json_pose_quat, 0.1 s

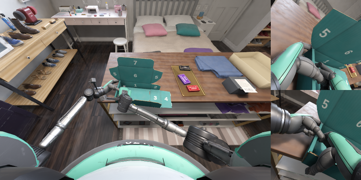R 419 101 838, 17 24 -95, 98 -9 15, 96, tips 16 -8 123, 24 101 125, 6 106 125, -10 40 66, -21 39 59. L 486 86 874, 0 -98 -22, -98 -5 19, 96, tips 15 12 121, 24 -106 124, 7 -107 125, -10 -40 65, -21 -39 60. Base. Head 0 52. Camera 94 0 1373, 58 0 -81, 0 -100 0
{"right": {"position": [0.419, 0.101, 0.838], "rotation": [0.032, -0.723, -0.675, -0.147], "gripper": 0.096, "thumb": [0.016, -0.008, 0.123], "index": [0.024, 0.101, 0.125], "middle": [0.006, 0.106, 0.125], "ring": [-0.010, 0.040, 0.066], "little": [-0.021, 0.039, 0.059]}, "left": {"position": [0.486, 0.086, 0.874], "rotation": [0.481, 0.604, -0.495, 0.398], "gripper": 0.096, "thumb": [0.015, 0.012, 0.121], "index": [0.024, -0.106, 0.124], "middle": [0.007, -0.107, 0.125], "ring": [-0.010, -0.040, 0.065], "little": [-0.021, -0.039, 0.060]}, "base": [0.000, 0.000, 0.000], "head": [-0.001, 0.900]}

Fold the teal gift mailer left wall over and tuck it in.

{"right": {"position": [0.417, 0.103, 0.842], "rotation": [0.040, -0.706, -0.692, -0.145], "gripper": 0.081, "thumb": [0.015, -0.008, 0.123], "index": [0.035, 0.089, 0.127], "ring": [-0.009, 0.040, 0.066], "little": [-0.021, 0.039, 0.060]}, "left": {"position": [0.483, 0.076, 0.866], "rotation": [0.490, 0.599, -0.492, 0.399], "gripper": 0.088, "thumb": [0.013, 0.007, 0.123], "index": [0.023, -0.107, 0.123], "middle": [0.006, -0.107, 0.126], "ring": [-0.010, -0.041, 0.072]}}
